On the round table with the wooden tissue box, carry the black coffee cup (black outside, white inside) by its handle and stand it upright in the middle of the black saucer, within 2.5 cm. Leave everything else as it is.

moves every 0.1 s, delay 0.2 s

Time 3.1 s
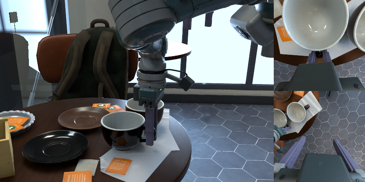C520 R542528455500600500575500566080e585489482 L509591410501600500533500595015e501509360

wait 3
L499499500
hold
hold
L499484500
L497469500
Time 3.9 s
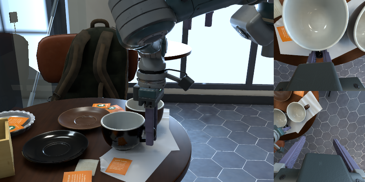C520 R542528455500600500575500566080e585489482 L509591410501600500533500594015e501509360

L490459499
L484461497
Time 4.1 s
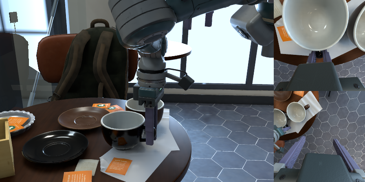C520 R542528455500600500575500566080e585489482 L509587410501600500533500595015e501507358

L488474498
L494489499
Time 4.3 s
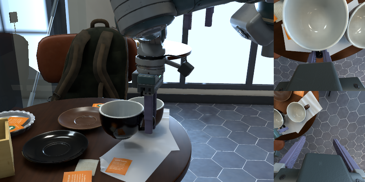C520 R542528455500600500575500566080e585489482 L506579410501600500533500595015e501504356

hold
hold
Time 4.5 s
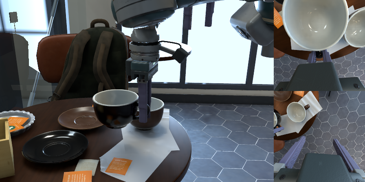C520 R542528455500600500575500566080e585489482 L504574410501600500533500595015e501503356

hold
hold
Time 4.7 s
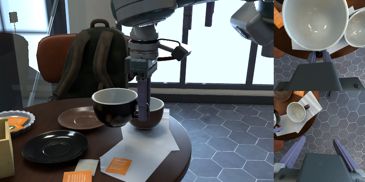C520 R542528455500600500575500566080e585489482 L504574410501600499533500595015e501503356

hold
L500500501
hold
L499500500
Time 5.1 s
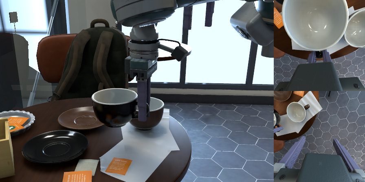C520 R542528455500600500575500566080e585489482 L504574410501600499533500595015e501503356

hold
hold
hold
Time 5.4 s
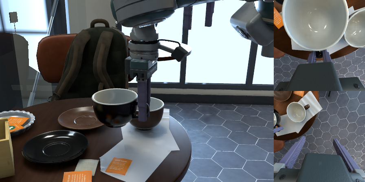C520 R542528455500600500575500566080e585489482 L504575410501600499533500595015e501503356

L486499498
L471499496
L456499493
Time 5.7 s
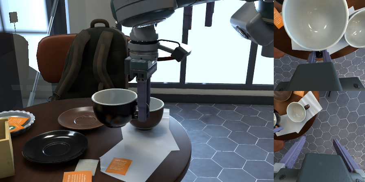C520 R542528455500600500575500566080e585489482 L504575410501600499533500594015e501503355

L449499492501500502500e499494500
L446499491
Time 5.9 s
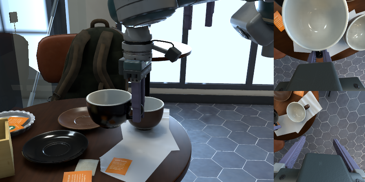C520 R542528455500600500575500566080e585489482 L497575409502600500533500594015e501502355

L447499492
L455499493
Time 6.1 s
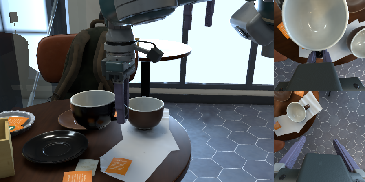C520 R542528455500600500575500566080e585489482 L486575407501600500533499594015e501501356

L466499495
L480499497
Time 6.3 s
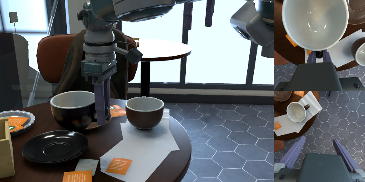C520 R542528455500600500575500566080e585489482 L476575405501600500533499595015e500501358

L493499499500500502500
hold
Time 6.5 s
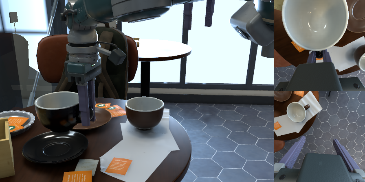C520 R542528455500600500575500566080e585489482 L470575404501600500533499595015e500502360

L500499500
hold
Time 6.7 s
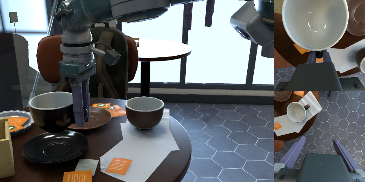C520 R542528455500600500575500566080e585489482 L469575404500600500533500594015e500502359

hold
L498511500
L497523499
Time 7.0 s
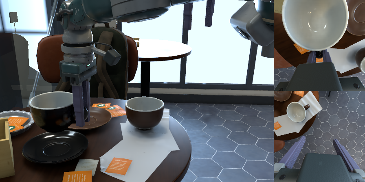C520 R542528455500600500575500566080e585489482 L469575404500600500533500594015e500502359

L497528499
L497524499
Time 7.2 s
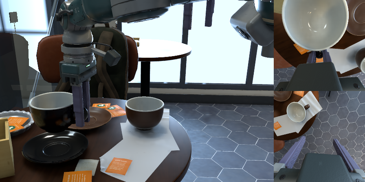C520 R542528455500600500575500566080e585489482 L469578404500600500533500594015e500503361

L497519500
L498514499
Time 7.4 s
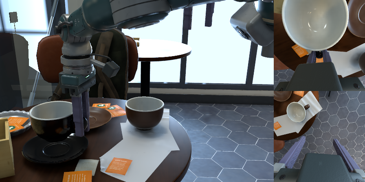C520 R542528455500600500575500566080e585489482 L468584403500600500533500594015e500506362

L499509500
L499506500
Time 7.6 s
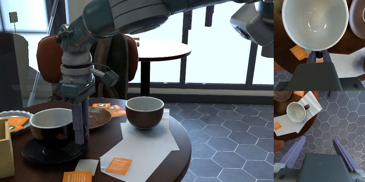C520 R542528455500600500575500566080e585489482 L468588403500600500533500595015e500507363

hold
hold
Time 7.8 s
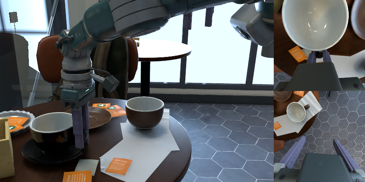C520 R542528455500600500575500566080e585489482 L468589403500600500533500594015e500508364

hold
L499500500500500500510
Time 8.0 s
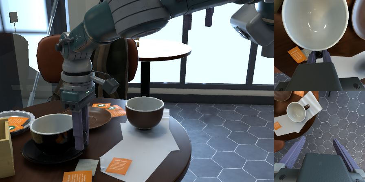C520 R542528455500600500575500566080e585489482 L468590403500600500533500594015e500508364

hold
hold
hold
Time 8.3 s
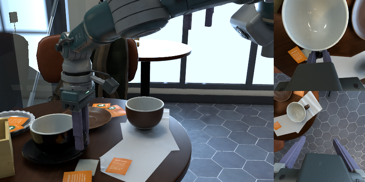C520 R542528455500600500575500566080e585489482 L468590403500600500533500594015e500508364

hold
hold
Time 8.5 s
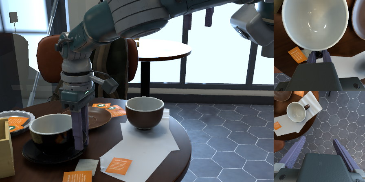C520 R542528455500600500575500566080e585489482 L467590403500600500533500594021e500508364

L501491500500500500540
L501475500500500500540
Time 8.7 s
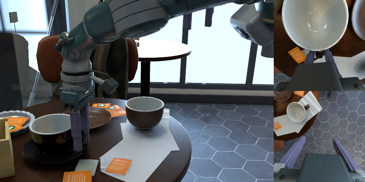C520 R542528455500600500575500566080e585489482 L467590403500600500533500594025e500508364

L503459498500500500540
L508449497500500500537
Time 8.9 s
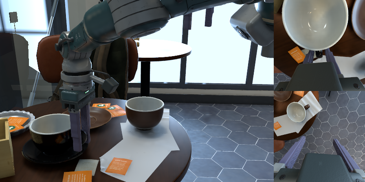C520 R542528455500600500575500566080e585489482 L468587403500600500533500594038e500506362

L512450495
L514457495
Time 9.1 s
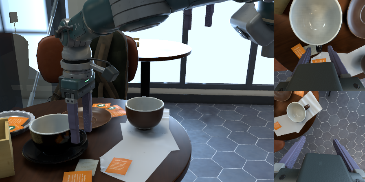C520 R542528455500600500575500566080e585489482 L468578403499600500533500594056e500502358

L512472496
L507487498
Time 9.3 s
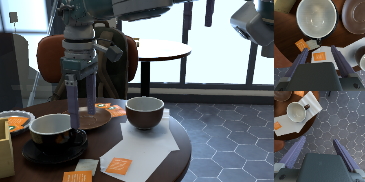C520 R542528455500600500575500566080e585489482 L471568402499600500533500594074e501499354

hold
hold
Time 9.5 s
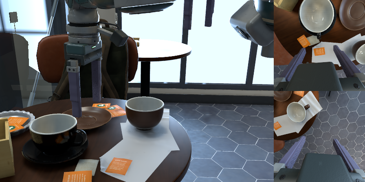C520 R542528455500600500575500566080e585489482 L473563401499600500533500594080e502498353

hold
hold
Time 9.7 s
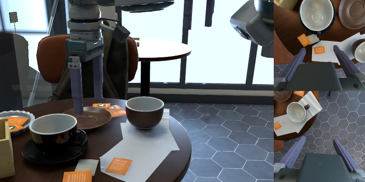C520 R542528455500600500575500566080e585489482 L473563401499600500533500594080e502498353

hold
hold
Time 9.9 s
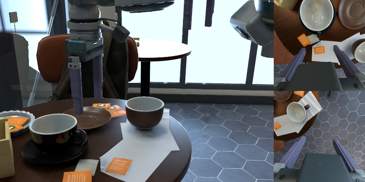C520 R542528455500600500575500566080e585489482 L473563401499600500533500594080e502498353

hold
hold
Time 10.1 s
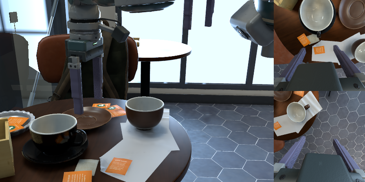C520 R542528455500600500575500566080e585489482 L473563401500600500533500594080e502498353

hold
hold
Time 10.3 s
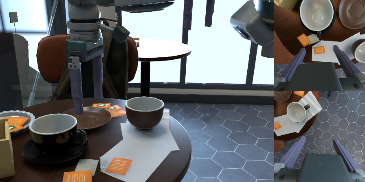C520 R542528455500600500575500566080e585489482 L473563401500600500533500594080e502498353

done
